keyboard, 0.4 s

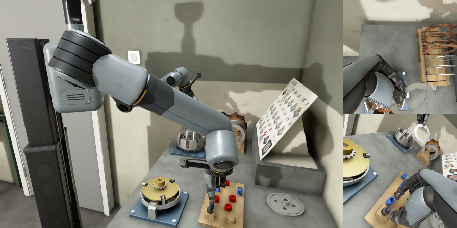R 115 430 573, 0 100 0, 18 0 98, 13, tips 17 26 124, 25 67 125, 6 43 75, -13 40 67. L 142 341 1085, 44 66 -61, -2 -67 -74, 0, tips 16 -41 122, 24 -53 124, 6 -52 124, -13 -42 57. Base. Camera 524, 0 30 95, 100 1 0

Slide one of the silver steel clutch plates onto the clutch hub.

L> a57 f8 w17 k19 q4 j10
